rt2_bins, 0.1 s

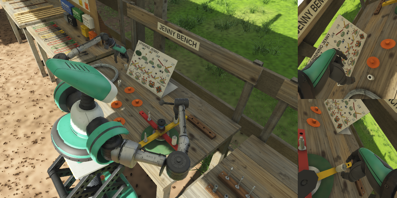R 532 -153 146, 2 0 -100, 71 70 1, 23, tips 15 19 125, 15 70 125, 6 44 66, -10 42 59, -22 41 53. L 531 444 217, 2 0 -100, -84 55 -1, 45, tips 14 -6 124, 15 -87 126, 7 -43 74, -10 -40 66, -21 -39 59. Base. Camera -146 -761 1081, 45 59 -67, 79 -61 0

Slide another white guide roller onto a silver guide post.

0 129 112 138 128 128 117 182 128 129 128 128 128 128 128 128 128 128 128 128 128 128 128 124 129 120 128 128 114 136 128 128 128 128 128 128 128 128 128 128 128 128 128 128 128 128 128 128
